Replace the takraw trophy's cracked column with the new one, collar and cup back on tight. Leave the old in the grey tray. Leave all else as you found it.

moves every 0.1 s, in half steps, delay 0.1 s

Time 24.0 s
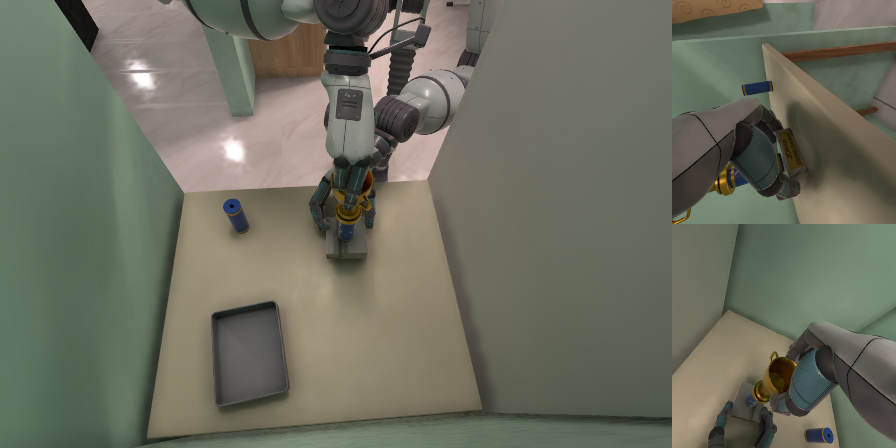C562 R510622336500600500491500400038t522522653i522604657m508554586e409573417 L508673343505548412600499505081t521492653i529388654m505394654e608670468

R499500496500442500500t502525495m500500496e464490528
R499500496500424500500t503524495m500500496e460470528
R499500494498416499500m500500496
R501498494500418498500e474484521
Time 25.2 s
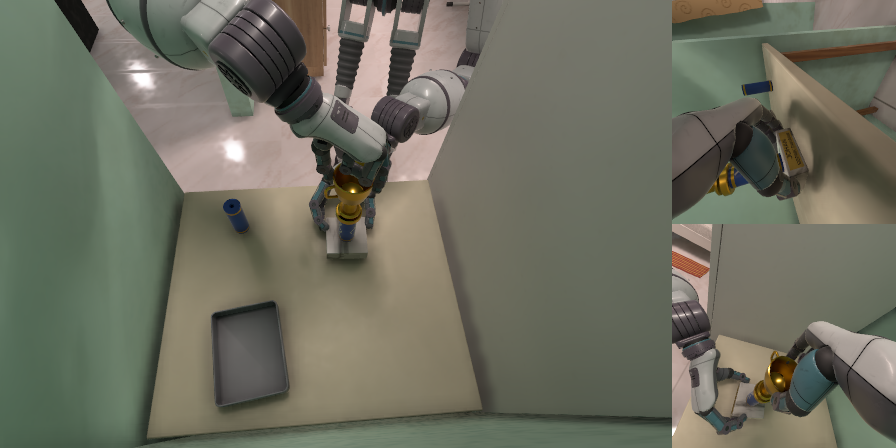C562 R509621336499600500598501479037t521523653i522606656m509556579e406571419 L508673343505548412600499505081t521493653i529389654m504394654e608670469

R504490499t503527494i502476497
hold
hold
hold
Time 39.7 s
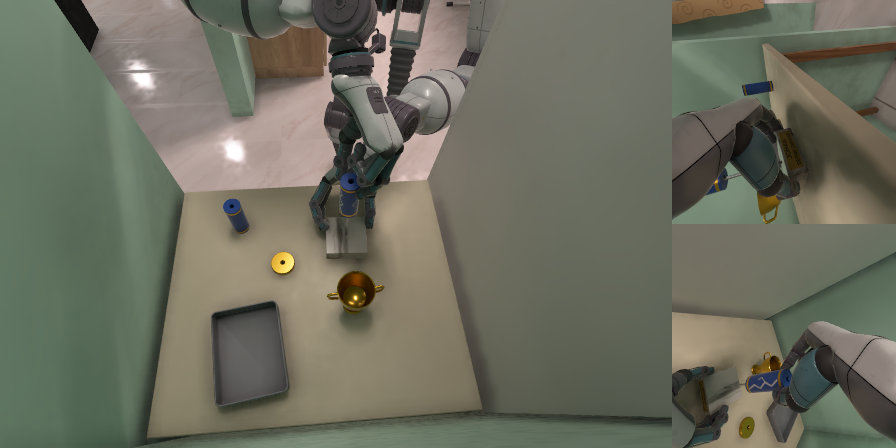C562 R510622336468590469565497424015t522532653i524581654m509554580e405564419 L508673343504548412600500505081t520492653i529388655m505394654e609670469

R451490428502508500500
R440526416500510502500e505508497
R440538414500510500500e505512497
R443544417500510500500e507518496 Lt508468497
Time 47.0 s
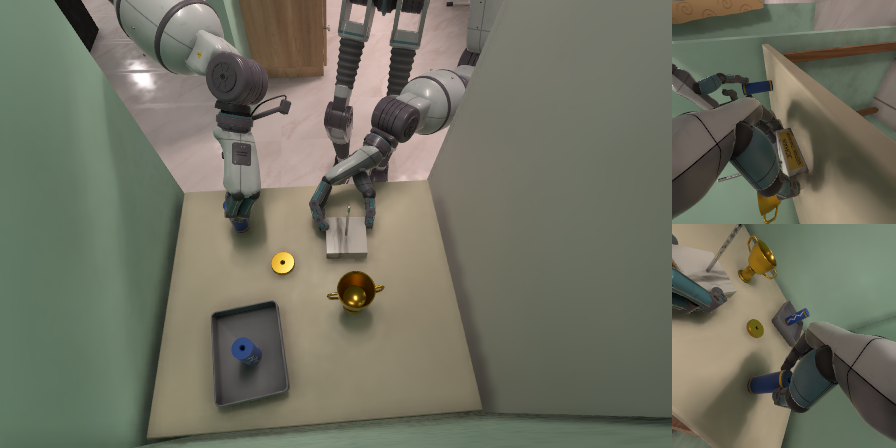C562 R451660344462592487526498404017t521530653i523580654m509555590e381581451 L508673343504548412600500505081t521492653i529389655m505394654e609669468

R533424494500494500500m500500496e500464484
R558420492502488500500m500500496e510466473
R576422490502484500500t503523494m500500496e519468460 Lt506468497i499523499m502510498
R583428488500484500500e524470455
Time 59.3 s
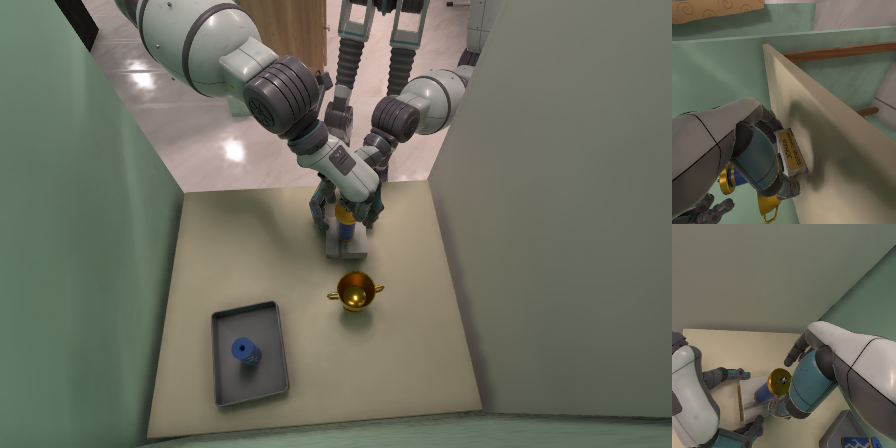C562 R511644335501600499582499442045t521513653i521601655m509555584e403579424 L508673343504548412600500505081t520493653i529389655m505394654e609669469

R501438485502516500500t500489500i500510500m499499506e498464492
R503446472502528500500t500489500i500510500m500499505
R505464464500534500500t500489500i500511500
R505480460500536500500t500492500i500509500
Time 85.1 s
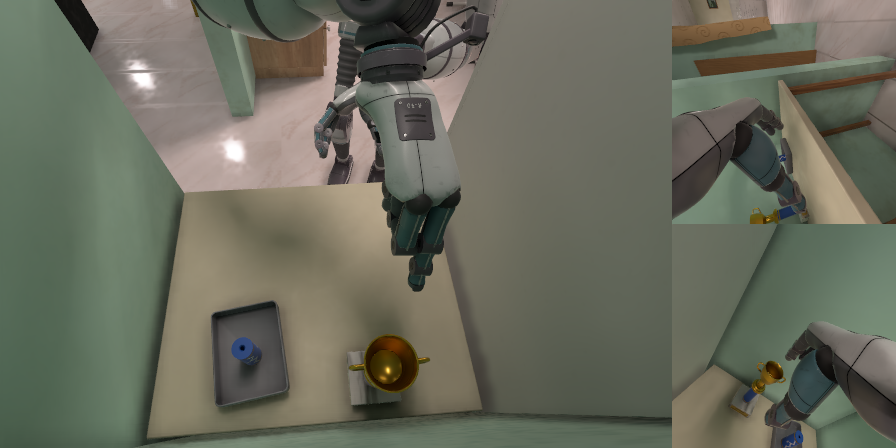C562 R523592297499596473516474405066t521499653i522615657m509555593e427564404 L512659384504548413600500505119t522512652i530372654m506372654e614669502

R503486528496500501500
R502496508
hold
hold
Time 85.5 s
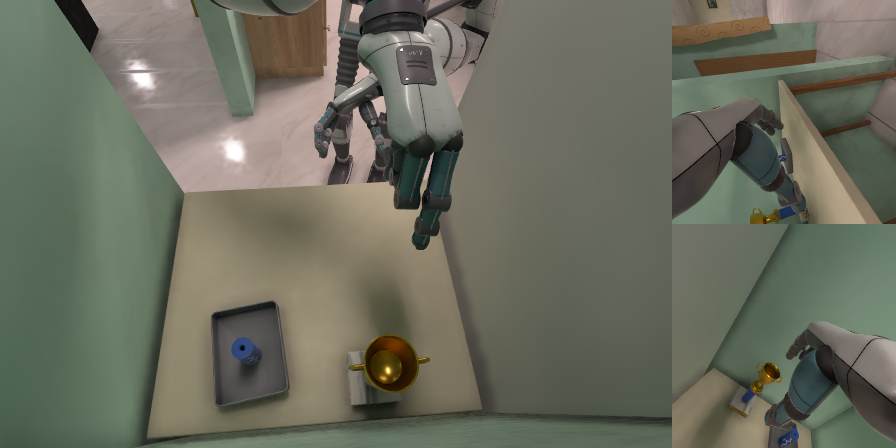C562 R524588305499595469515469406067t521499653i522617655m509555593e423564407 L512659384504548413600500505119t522512652i530372654m506372654e613669502

hold
hold
R500498502
hold
R500498500
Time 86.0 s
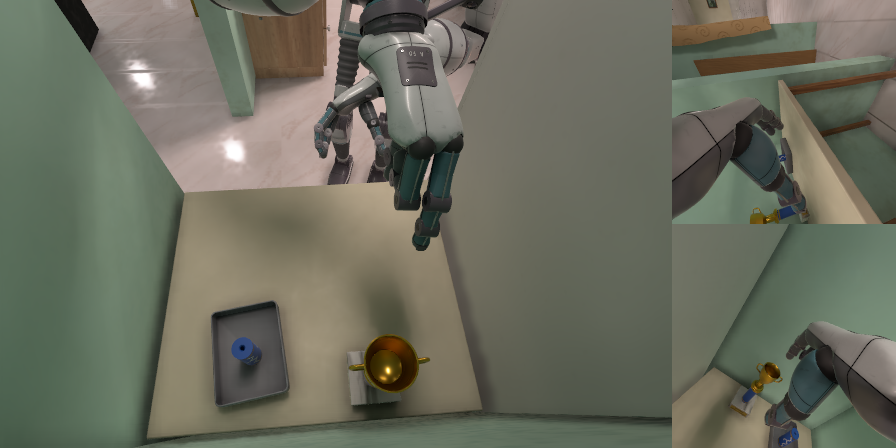C562 R524588305499595469516470406067t521499653i522617655m509555593e423564407 L512659384504548413600500505119t522512652i530372654m506372654e613669502

hold
hold
hold
hold
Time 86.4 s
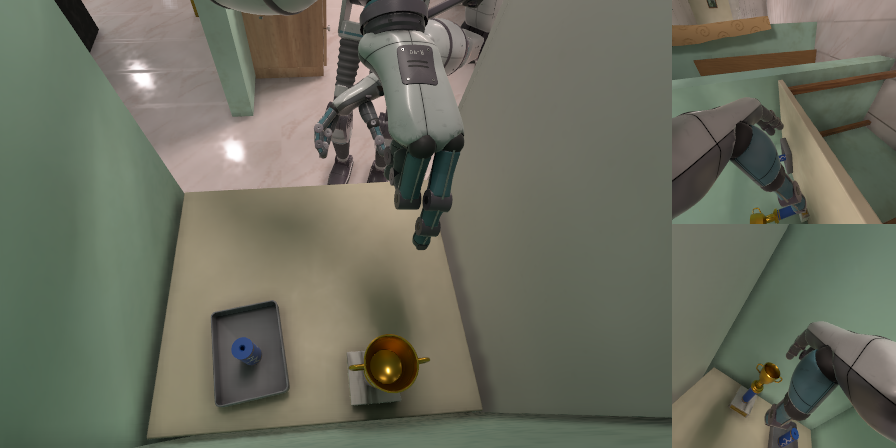C562 R524587304499595469516470406067t521499653i522617655m509555593e423564406 L512659384504548413600500505119t522512652i530372654m506372654e613669502

hold
hold
hold
hold
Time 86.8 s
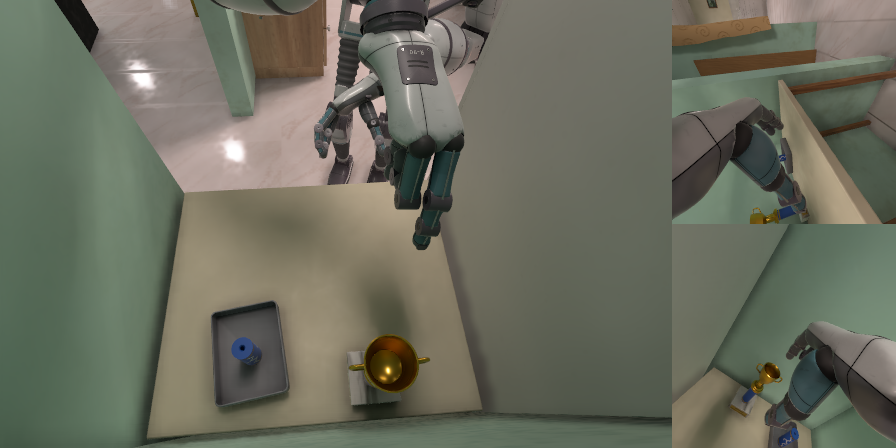C562 R524587304499595469516470406067t521499653i522617655m509555593e423564406 L512659384504548413600500505119t522512652i530372654m506372654e613669502

done
